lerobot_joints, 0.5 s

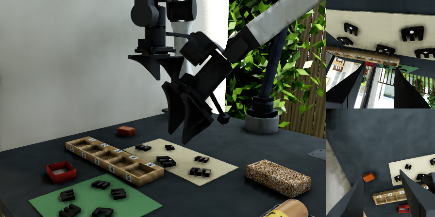R joints 33 4 90 86 90 29, 258 -147 169, 1 0 -100, -7 100 0, 75. L joints 49 4 123 12 115 31, 362 31 64, 71 -18 -68, 17 98 -7, 62. Camera 815 572 300, -58 -78 -24, -80 60 -1
{"right_j1.pos": 33.0, "right_j2.pos": 3.8, "right_j3.pos": 89.7, "right_j4.pos": 86.1, "right_j5.pos": 90.4, "right_j6.pos": 29.1, "right_grip.pos": 100, "left_j1.pos": 48.9, "left_j2.pos": 4.5, "left_j3.pos": 122.7, "left_j4.pos": 11.5, "left_j5.pos": 114.8, "left_j6.pos": 31.2, "left_grip.pos": 83}

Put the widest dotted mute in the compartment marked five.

{"right_j1.pos": 33.0, "right_j2.pos": 3.7, "right_j3.pos": 89.7, "right_j4.pos": 86.1, "right_j5.pos": 90.4, "right_j6.pos": 29.1, "right_grip.pos": 100, "left_j1.pos": 48.9, "left_j2.pos": 4.8, "left_j3.pos": 123.6, "left_j4.pos": 9.6, "left_j5.pos": 114.8, "left_j6.pos": 30.9, "left_grip.pos": 83}
